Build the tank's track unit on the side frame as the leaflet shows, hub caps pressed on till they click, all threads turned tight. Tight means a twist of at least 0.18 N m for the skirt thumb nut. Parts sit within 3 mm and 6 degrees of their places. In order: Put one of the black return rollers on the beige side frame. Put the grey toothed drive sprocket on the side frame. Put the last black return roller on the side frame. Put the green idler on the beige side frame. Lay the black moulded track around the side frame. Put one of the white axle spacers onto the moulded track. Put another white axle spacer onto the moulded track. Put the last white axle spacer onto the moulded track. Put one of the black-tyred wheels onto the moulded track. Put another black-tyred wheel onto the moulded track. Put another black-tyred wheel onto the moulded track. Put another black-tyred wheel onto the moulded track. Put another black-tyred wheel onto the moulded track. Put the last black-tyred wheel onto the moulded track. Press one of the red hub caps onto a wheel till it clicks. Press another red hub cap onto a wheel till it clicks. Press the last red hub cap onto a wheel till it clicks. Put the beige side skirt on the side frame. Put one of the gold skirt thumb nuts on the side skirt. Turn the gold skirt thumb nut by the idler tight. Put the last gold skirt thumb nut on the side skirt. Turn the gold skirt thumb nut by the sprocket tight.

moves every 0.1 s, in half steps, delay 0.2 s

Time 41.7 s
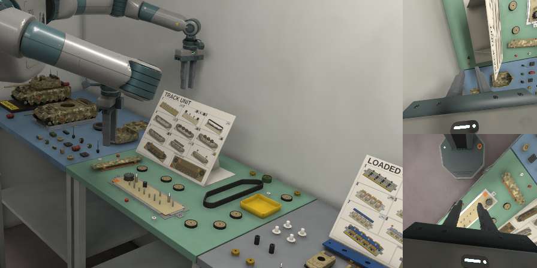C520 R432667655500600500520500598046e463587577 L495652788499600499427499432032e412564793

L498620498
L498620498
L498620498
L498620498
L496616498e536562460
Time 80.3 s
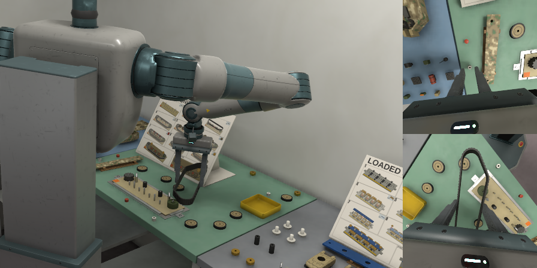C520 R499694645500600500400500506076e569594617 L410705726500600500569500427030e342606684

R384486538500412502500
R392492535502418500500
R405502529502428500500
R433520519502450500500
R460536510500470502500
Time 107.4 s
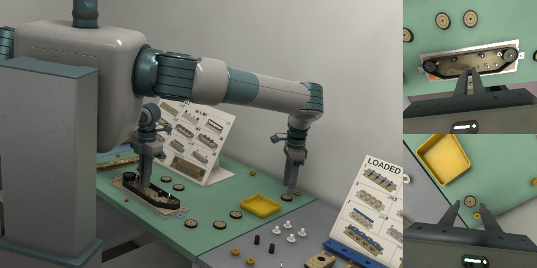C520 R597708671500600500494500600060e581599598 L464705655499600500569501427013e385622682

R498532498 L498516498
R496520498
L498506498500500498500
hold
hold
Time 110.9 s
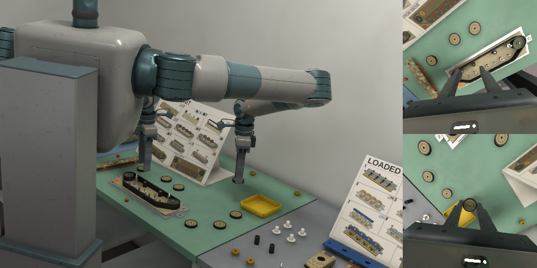C520 R542694655500600494505505600043e584587596 L460695679500600500525500403060e379606689

R358486463494510502500 L481498639502586500500
R358488463494510502500 L480504629502578498500
R356488463494510502500 L483512611502568498500
R356488461494508500500e444520579 L488530577502548500500
R358488461494508500500e436518583 L492542542502530500500
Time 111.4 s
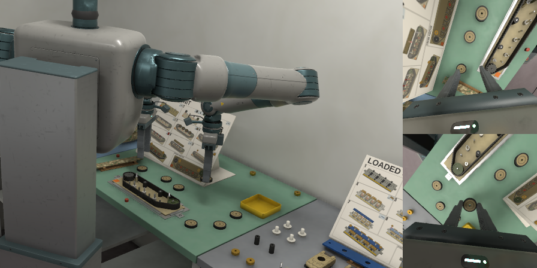C520 R513691648499600491513509599043e577590608 L457696707500600499467499405060e377601690

R362492463494508502500 L495544518
R370500464496508502500 L496534504
R392516471496508502500 L500522500
R419534478 L500512498
R451550486 L500506498
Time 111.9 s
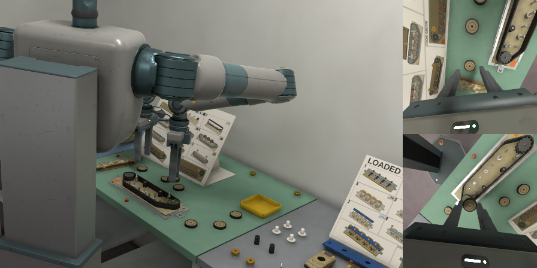C520 R485691640498599487518513597043e563596624 L456703712500600500455500411060e380605689

R474558491
R490552495
R496540498
R498528498500502500500
R500516498
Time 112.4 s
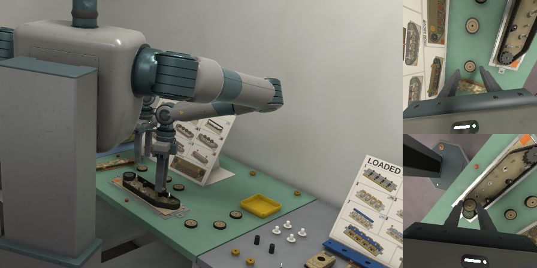C520 R479701639497599486519514597043e557605626 L456704713500600500455500411060e380606689

R500508498
hold
hold
hold
hold
hold
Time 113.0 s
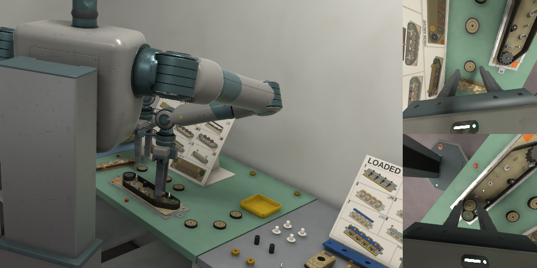C520 R479704639497599486520514597043e557607626 L456704712500600500455500411060e380606689

R500500498
hold
hold
R500500498
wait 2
R502506498e498498502 L498514498
R502514498 L498530498
R502520498 L498542496
R500524498 L498544498
R500520498 L500540498
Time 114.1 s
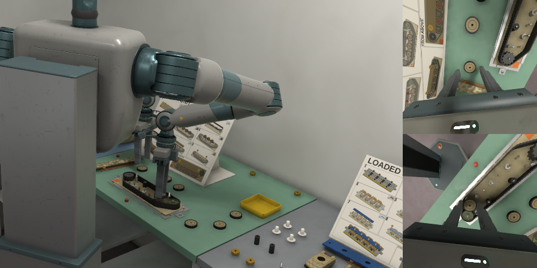C520 R480706639497599486520514597043e557607626 L456709712500600500455500411060e381608688

R498514500 L498534498
L500522498
R498502498
hold
hold
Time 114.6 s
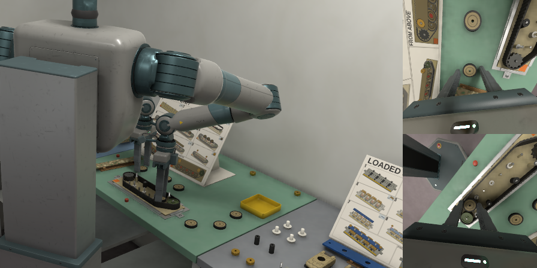C520 R480709639497599486520514597043e556609625 L456715713500600500455500411060e382612686

L498498496500500500460
L498498496500500500460
L498498498500500500460
L500498498500500500490
L500498498500500500490
R500500498 L500498498500500500490
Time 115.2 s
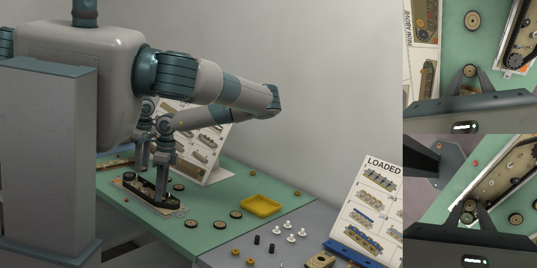C520 R480709639497599486520514597043e556609625 L456715712500600500455500411042e382612686

hold
hold
R500500498500500500510
R500500498500500500507
hold
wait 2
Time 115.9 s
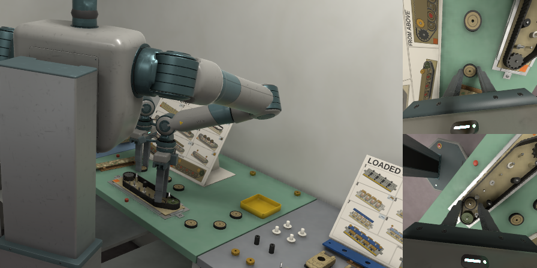C520 R480709639497599486520514597050e556609625 L456715712500600500455500411042e383612686

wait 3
R500472498 L498468498
R504444498502500500510 L498438498
R516424497 L500410496
R536422494 L497404488498506500500
R568438489504502498500e558446459 L492410464496520502500
R597458485506504498500e575448434 L489424438494536504500
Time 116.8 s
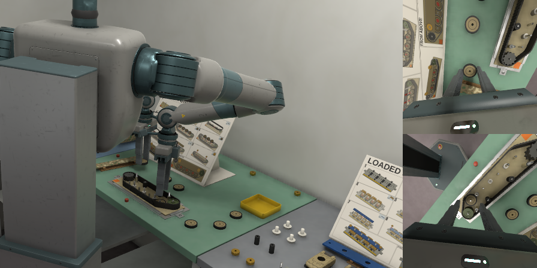C520 R482699638497599487520513597060e560603624 L456704712500600500455500411042e379605689

R617478482506504498500 L485450403492556506500
R629490480506506498500 L478472377490572508500e494474506
R633496481508506498500 L475490359491582510500
R633500481508506498500 L473498359491586512500
R633500481508504498500 L473506369491580512500
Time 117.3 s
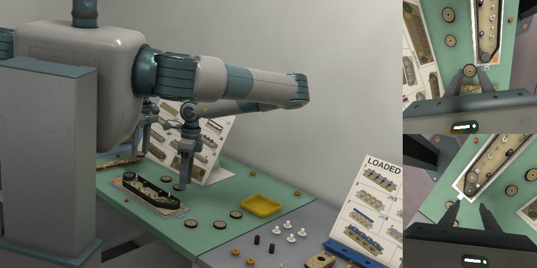C520 R506694636498600492524509597060e577594606 L453694693495600497424495436042e375598691

R633500481508504498500e554472387 L476516387493568512500
R631498481508504496500e547470392 L482532421494548508500
R627500484508504496500e537474400 L488546453496528506500
R613510484506504496500e528484415 L493546478
R591520487506504498500e517494437 L496540492
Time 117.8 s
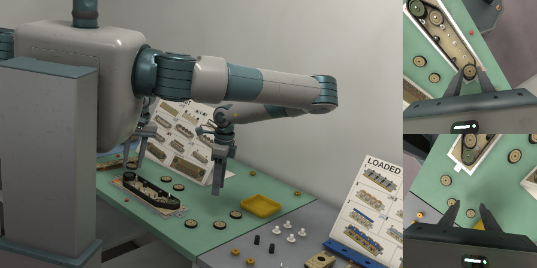C520 R534694632499600497527503596060e589588582 L449698672486599497404486475042e380600690

R560534491 L498526498
R532546494 L498518498
R512544497
R502534498
R498520498
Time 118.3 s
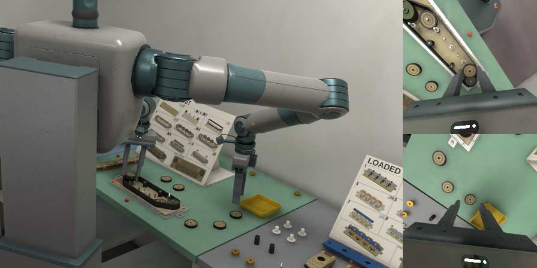C520 R547702631499600500528500596060e591589574 L449704671486599497404485477042e382604689

R498512498
hold
hold
hold
hold
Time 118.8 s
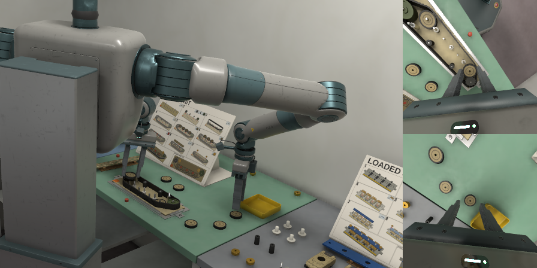C520 R547705631500600500528500596060e591591574 L449704671486599497404485477042e382604689

hold
hold
R496496500
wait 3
R498498498
hold
hold
R498512498 L498506500
R496528500 L496514500
R496540500 L496522500
R496542500 L496524500
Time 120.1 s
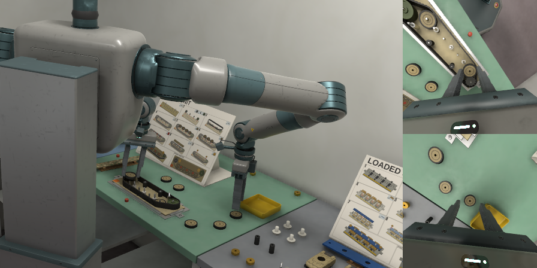C520 R547706631500600500528500596060e591592575 L449705671486599497404485477042e382604689

R496538498 L498520500
R498532498 L498514498
R498520498 L498506498
hold
hold
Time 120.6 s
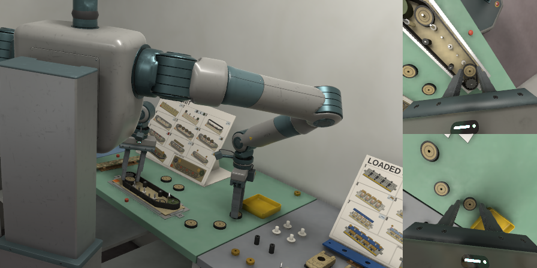C520 R547714631500600500528500596060e589596578 L449709671486599497404485477042e382607688

hold
R496498498500500500460
R496498498500500500460
R498498498500500500460
R498498498500500498490
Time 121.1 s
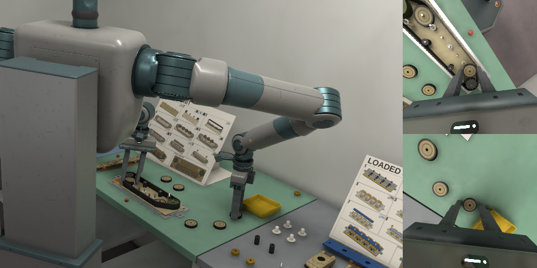C520 R546715631499600500528500596042e589597578 L449709671486599497404485477042e382607688

R498498498500500498490
R498498498500500500490
hold
hold
hold
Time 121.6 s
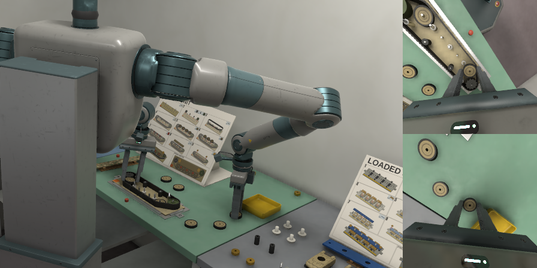C520 R546715631500600500528500596042e589597578 L449709671486599497404485477042e382607688

L498500498500500498510
L498500498500500498508
hold
hold
hold
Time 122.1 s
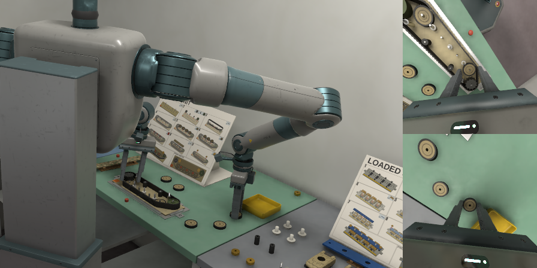C520 R547715631499600500528500596042e589597578 L449709671486599496404486477051e382607688

hold
R498468500 L498472500
R498438500e507470490 L496446504
R496412500e511456483 L495426518502500498500
R494404498e511454481 L490422535502500496500
R482406501e507460490 L485434565502500494500
R464412508498500500500e502462510 L481448591502500492500
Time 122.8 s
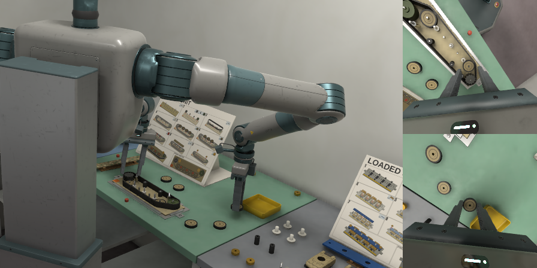C520 R546704631499600500528500596042e591591574 L448700674487599497404487477050e379601690

R431432515496500500500 L478460611502500490500
R399454525494500500500 L476468619503500488500
R375476530492500500500 L476472621503500488500
R365488533492500502500 L476474615503500488500
R361496531492500502500e442524629 L479476597503500490500
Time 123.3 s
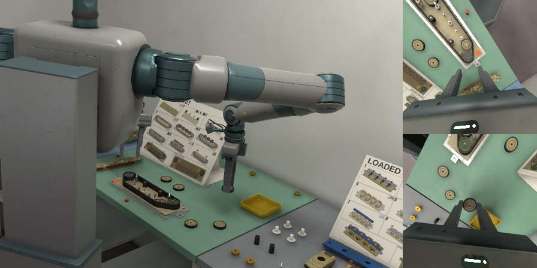C520 R532691635499600498528502596042e589587584 L444691696494600498403494477050e368594691

R359498531494500502500e434520629 L484480575504500492500
R359498531494500502500e424522628 L488488545
R359496531494500502500e418522622 L493492522
R359496531494500504500e412524615
R359498533494500504500
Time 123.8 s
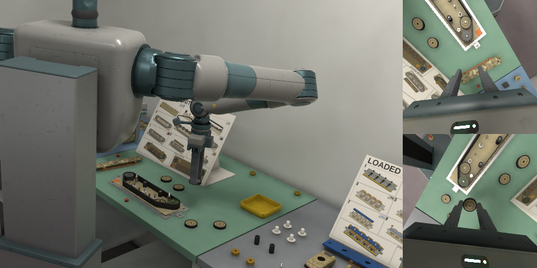C520 R503690642498600492529508596042e574592611 L441688711500600500403500477050e363592691

R363500531494500502500
R369504531494500502500
R391516523496500502500
R417532518496500502500
R448548509
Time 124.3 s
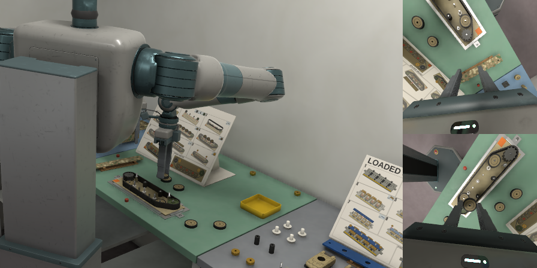C520 R476691648497599488528513595042e554598631 L441688711500600500403500477050e363592691

R472556505e469540512
R488552501e484530503
R496540500
R500526498
R500516498
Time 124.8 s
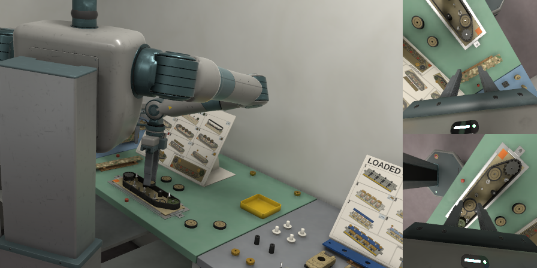C520 R469701650496599486528514595042e547605635 L441688711500600500403500477050e363592691

R500508498
hold
hold
hold
hold
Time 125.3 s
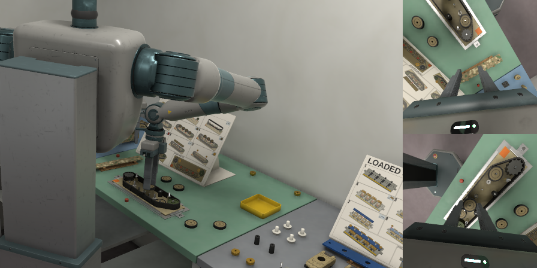C520 R469704650496599487528514595042e546606634 L441688711500600500403500477050e363592691

hold
L502498498
R502500498
L502498496
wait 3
L500498498
hold
hold
R502506496
R502514494
R502520494
R502522496
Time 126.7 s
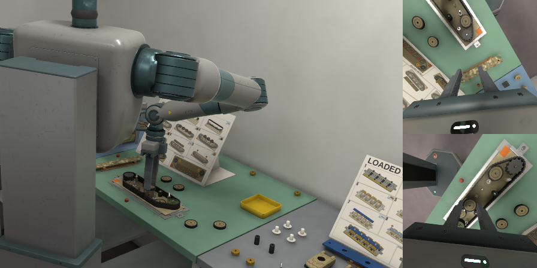C520 R469705650496599487528514595042e547607634 L441688711500600500403500477050e363592691

R502520498
R500514498
hold
hold
R500500498
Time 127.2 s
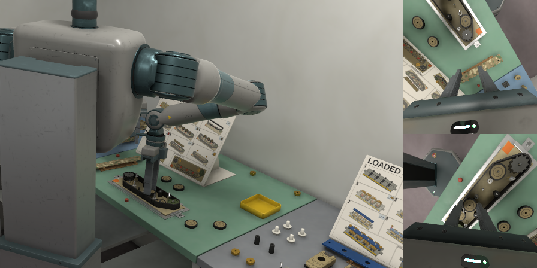C520 R469709649496599487528514595042e546610633 L441688711500600500403500477050e363592691

hold
hold
R500498498500500500510
R500498498500500500508
hold
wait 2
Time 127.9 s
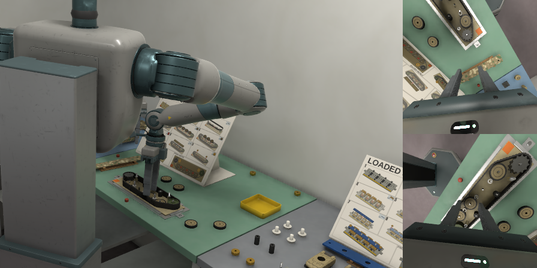C520 R469709649496599486528514595050e546610633 L441688711500600500403500477050e363592691

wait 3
R502468498
R504440496500500500510 L504498496500500500510
R517418487502500500500 L523502487
R535418474502498500500 L549508474
R566436457504494500500e568448461 L578514460
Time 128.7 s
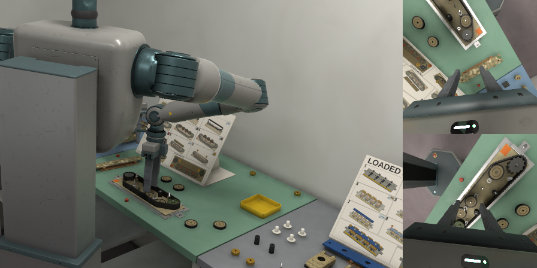C520 R470702649496599487528514595060e548605633 L442688710500600500403500477060e364592691

R593460439506492498500e587456438 L596516453
R613480428506490498500e596466417 L608518449
R620492422506490498500e599474401 L609518444
R622496422506490498500e598478387 L611520444
R620498420506490498500e594478377 L607520447
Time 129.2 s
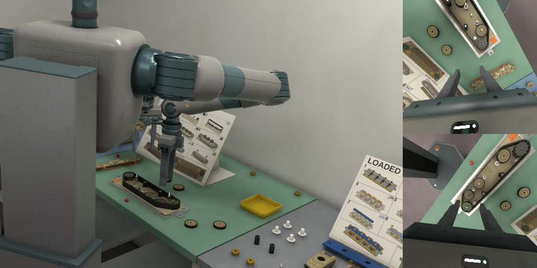C520 R489693638497600491523509597060e566596620 L461692702499600500403499477060e382596691

R620498422508490498500e588476367 L596524451
R620500422508490498500e583472358 L578528460
R618500422508490498500e575470350 L553536473
R616500424506492498500 L529542485
R601508433506492498500 L510540492
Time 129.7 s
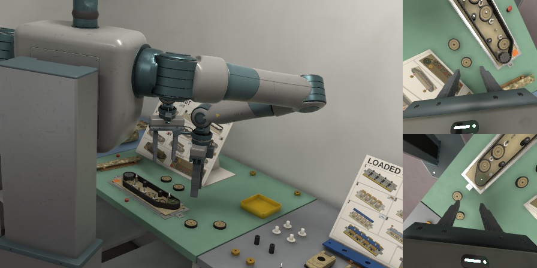C520 R515693622499600497516503599060e585591591 L480697693499600500403499477060e401601686

R583522444504494498500 L502532498
R554538461 L498520498
R531550478502498498500 L498514500
R514546491
R504536496
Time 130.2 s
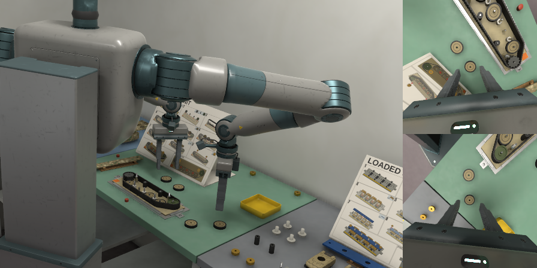C520 R531699612499600500512500599060e592590569 L482704692499600500403499477060e403606685

R498522498
R498512498
hold
R498500498
hold
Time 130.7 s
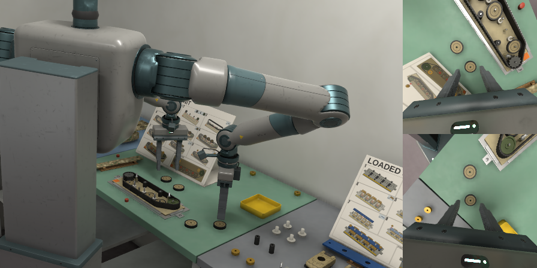C520 R532704611500600500512500599060e592593570 L482704692500600500403500477060e403606684

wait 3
R496498498 L496498498
R494498500 L494498498
hold
hold
R498498498
hold
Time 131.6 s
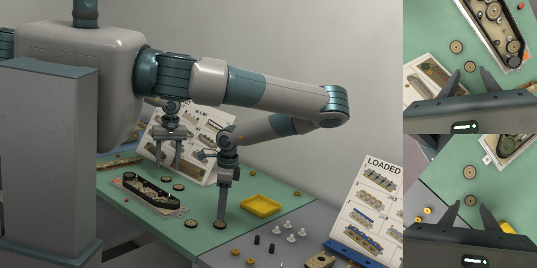C520 R532704612500600500512500599060e592593570 L482705692500600500403500477060e402606685

hold
L498512500
L498528500
L496540500
L496544498
L496540498
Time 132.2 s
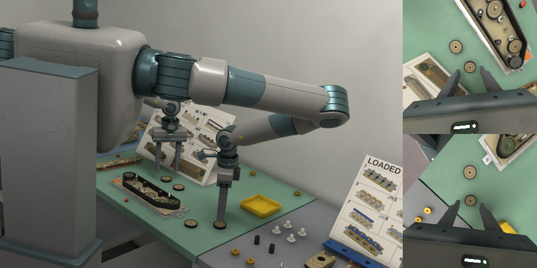C520 R532704611500600500512500599060e592593570 L482708692499600500403499477060e403608684

L498534498
hold
L498510498
hold
L498500498500500498460
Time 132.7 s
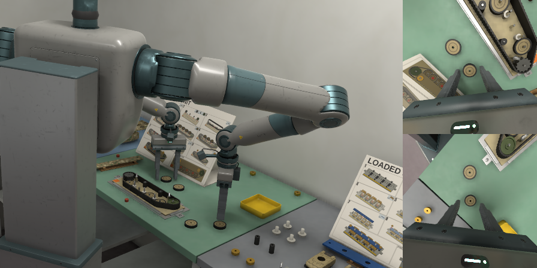C520 R532704611500600500512500599060e592593570 L482715692499600500403499477060e404612682

L498498498500500500460
L498498498500500500460
L498496498500500500490
L498496500500500500490
L498498500500500500490
hold
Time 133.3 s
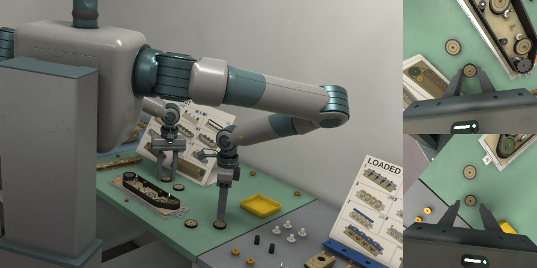C520 R532704611500600500512500599060e592593570 L482715692499600500403499477042e404613682

L498498498
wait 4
L498470498
L498440498
L498416498
L492410492
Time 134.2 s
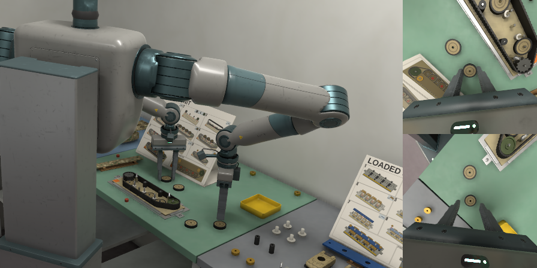C520 R532704612500600500512500599060e592593570 L482713692499600500403499477042e404610683

L481412477500500502500
L468422456498500504500e477444521
Re498494508 L448448428496500508500e475460517
L431470407497500512500
L419488392495500514500
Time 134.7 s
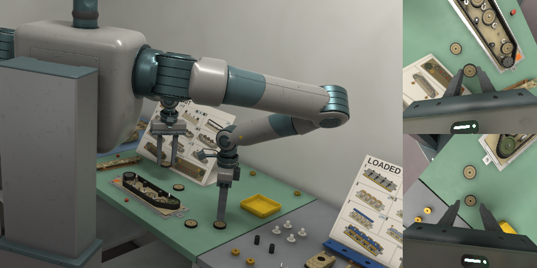C520 R532704611500600500512500599060e592593570 L479696688499600500403499477042e398599688

L416496388495500516500
L423506396495500514500
L433516409497500512500
L453532436496500508500
L470544461498500506500
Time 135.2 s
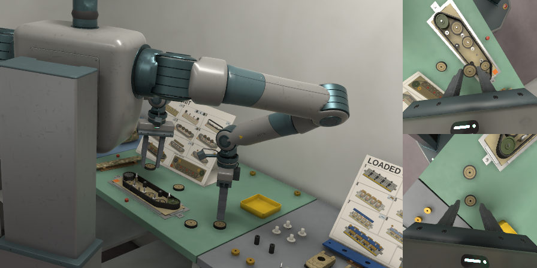C520 R532704611500600500512500599060e592592571 L464694667490599498403489477042e393598689

L485544483
L494538492
L496526496
L498518498
hold
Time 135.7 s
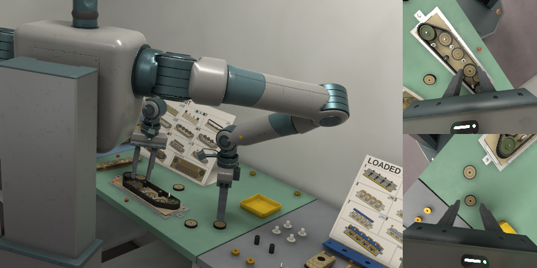C520 R532704612500600500512500599060e592593571 L459702660486599497404486477042e394604687

hold
hold
hold
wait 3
R498512500 L496506500
R498528502 L494514500
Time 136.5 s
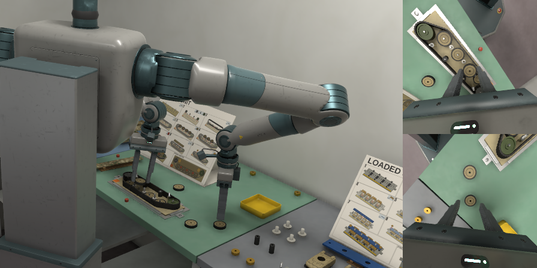C520 R532704611500600500512500599060e592593571 L459704660486599497404486477042e394605687

R498542502 L494522500
R498544504 L496524500
R496540500 L498520500
R498534500 L498514500
R498522498 L498508498
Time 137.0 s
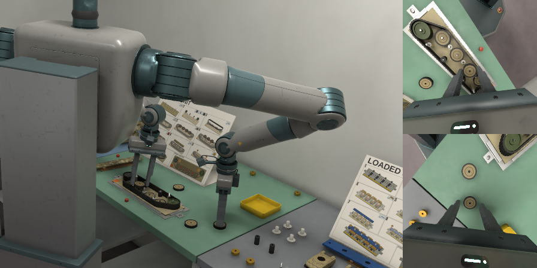C520 R532712612500600500512500599060e590597573 L459708661486599497404486477042e394608686

hold
hold
hold
R498498498500500500460
R498498498500500500460
R498498498500500500460
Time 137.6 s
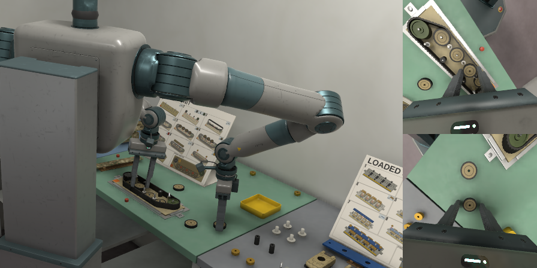C520 R532715612500600500512500599060e590599574 L459709661486599497404486477042e394608686

R498498498500500500490
R498498498500500500490
R498498498500500500490
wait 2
L498498498500500500510
L498498498500500500507
hold
